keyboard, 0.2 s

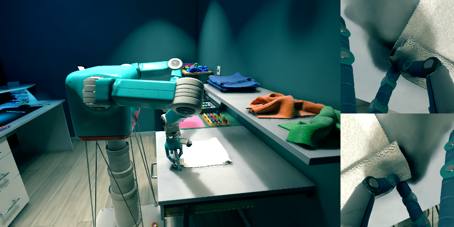R 8 509 755, 9 100 0, -97 9 -23, 0, tips 0 -6 124, 80 0 120, 0 8 124, -76 0 122. L 2 510 972, 8 100 0, 98 -8 -16, 0, tips 0 10 121, 80 0 121, 0 -3 125, -78 0 121. Base. Camera 1298, -1 33 94, 100 3 0

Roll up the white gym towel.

R> d5 r2 s1 j5 x1 L> d4 r3 w1 q1 j5
